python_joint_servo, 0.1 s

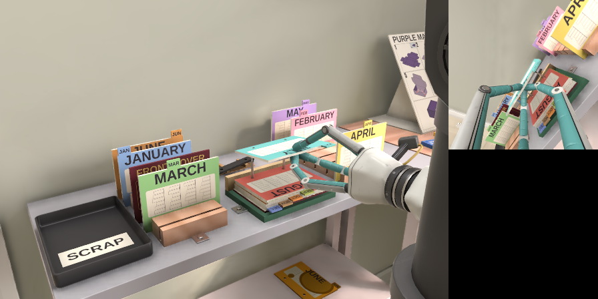R joints -38 -5 10 109 140 -19 40, 408 -191 887, 100 2 -8, -8 0 -100, 0, tips 0 -8 199, 4 3 198, -4 3 199. Torso joints 533. Base. Camera -93 255 1144, 81 -47 -35, -51 -86 -2
arm.servo_j([-0.670, -0.087, 0.182, 1.909, 2.438, -0.337, 0.705])
arm.gripper.move(0.000)
arm.move_thumb(0.000, -0.008, 0.199)
arm.move_index(0.004, 0.003, 0.198)
arm.move_middle(-0.004, 0.003, 0.199)
torso.move(0.533)
base.move(0.000, 0.000, 0.000)

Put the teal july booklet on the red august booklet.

arm.servo_j([-0.662, -0.099, 0.193, 1.889, 2.436, -0.362, 0.697])
arm.gripper.move(0.021)
arm.move_thumb(0.000, 0.010, 0.191)
arm.move_index(-0.016, -0.010, 0.188)
arm.move_middle(0.018, -0.010, 0.188)
